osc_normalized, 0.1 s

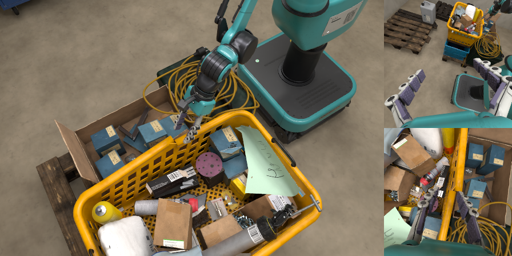R 220 -818 309, 5 -48 -87, -100 -1 -6, 48. L 509 85 591, 9 -75 -66, -87 -39 32, 116. Camera 646 -1021 1206, -41 23 -88, 53 85 -3

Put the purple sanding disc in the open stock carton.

[0.092, 0.052, -0.078, 0.006, 0.020, 0.089, 0.17, 0.000, 0.000, 0.000, 0.000, 0.000, 0.000, -1.00]
